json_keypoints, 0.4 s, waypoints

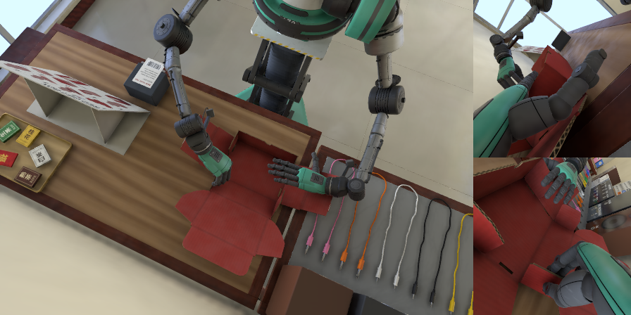R 600 -20 68, 32 0 -95, 0 100 0, 0, tips 16 41 124, 23 53 125, 4 53 125, -13 53 122, -27 51 109. L 502 210 12, 24 -45 -86, 9 89 -44, 94, tips 117 -42 41, 26 -149 89, 4 -153 102, -17 -144 98, -39 -123 84. Base. Camera 822 120 975, -32 -11 -94, -42 91 3
{"right": {"points": [561.6, -19.8, 181.7, 599.5, -30.3, 67.9, 599.5, -10.3, 67.8], "thumb": [15.6, 40.8, 124.0], "index": [22.9, 53.0, 124.9], "middle": [4.4, 53.3, 124.8], "ring": [-13.3, 52.9, 122.5], "little": [-27.3, 51.1, 109.3]}, "left": {"points": [473.7, 263.1, 115.6, 507.5, 260.7, -12.9, 497.5, 158.4, 37.2], "thumb": [117.1, -42.0, 41.5], "index": [26.0, -149.5, 88.8], "middle": [4.5, -153.2, 102.1], "ring": [-17.2, -144.3, 97.8], "little": [-38.6, -123.2, 84.4]}, "base": [0.0, 0.0, 0.000]}

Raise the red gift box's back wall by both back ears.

{"right": {"points": [518.4, -20.7, 173.9, 571.9, -30.8, 66.5, 571.9, -10.8, 66.5], "thumb": [18.9, 67.3, 111.2], "index": [20.1, 39.9, 118.9], "middle": [4.8, 46.4, 121.3], "ring": [-12.2, 46.8, 119.9], "little": [-27.2, 51.0, 109.4]}, "left": {"points": [473.2, 262.7, 116.1, 507.0, 258.2, -11.3, 497.4, 160.3, 36.6], "thumb": [117.1, -41.5, 40.7], "index": [28.5, -138.8, 101.9], "middle": [4.5, -153.2, 102.0], "ring": [-17.1, -144.3, 97.7]}}
